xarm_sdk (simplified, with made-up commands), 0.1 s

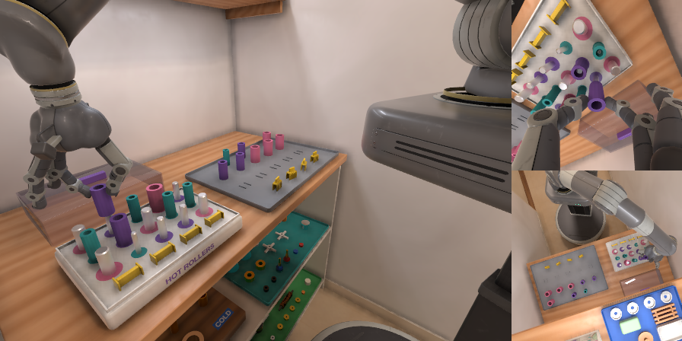R 437 562 155, 17 -4 -98, 37 93 3, 24, tips 0 -25 175, 30 94 176, 0 22 178, -30 98 175. Base. Camera -97 494 392, 79 -44 -43, -49 -87 -2
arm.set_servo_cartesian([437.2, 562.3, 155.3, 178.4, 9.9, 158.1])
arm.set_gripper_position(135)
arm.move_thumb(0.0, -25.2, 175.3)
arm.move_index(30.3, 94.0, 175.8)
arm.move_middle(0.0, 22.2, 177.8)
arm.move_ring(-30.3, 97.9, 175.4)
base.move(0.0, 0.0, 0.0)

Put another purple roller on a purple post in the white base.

arm.set_servo_cartesian([437.4, 562.8, 135.0, 178.0, 10.0, 158.1])
arm.set_gripper_position(52)
arm.move_thumb(0.0, -13.5, 170.9)
arm.move_middle(0.0, 2.6, 170.1)
arm.move_ring(-30.3, 98.0, 175.3)
base.move(0.2, 0.0, 0.0)
